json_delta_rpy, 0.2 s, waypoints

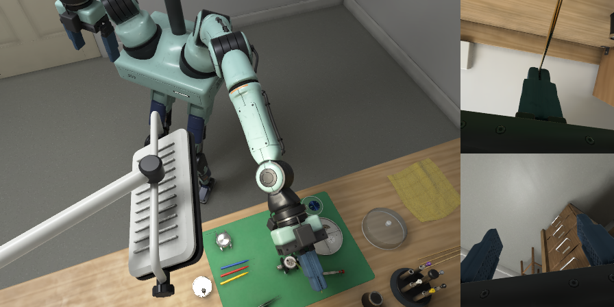R 295 34 270, 0 0 -100, 0 100 0, 94. L 545 697 118, 63 69 -37, -74 67 0, 1. Camera 782 622 828, -51 -24 -82, -43 90 0

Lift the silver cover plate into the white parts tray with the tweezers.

{"right": {"position": {"x": -0.1, "y": 0.0, "z": 0.0}}, "left": {"position": {"x": 0.1, "y": 0.7, "z": -6.0}, "rotation": {"roll": 0.3, "pitch": -0.3, "yaw": 0.3}, "grip": 0.00}}
